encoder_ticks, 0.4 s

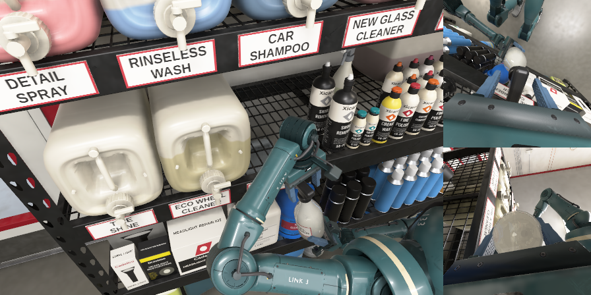R joints 35 4 -85 84 30 46 4, 305 219 775, 7 77 64, -99 12 -3, 77. L joints -38 110 83 117 -46 106 -110, 294 264 985, 2 -22 -98, -21 95 -22, 68. Torso joints 169. Camera -114 564 1552, 74 -16 -65, -27 -96 -7
2441,2094,1078,2999,2391,2568,2092,77,1610,3297,2991,3382,1520,3259,795,68,169

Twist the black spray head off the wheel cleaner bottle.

2441,2093,1078,2999,2391,2569,2092,67,1608,3293,2988,3386,1518,3254,793,50,169
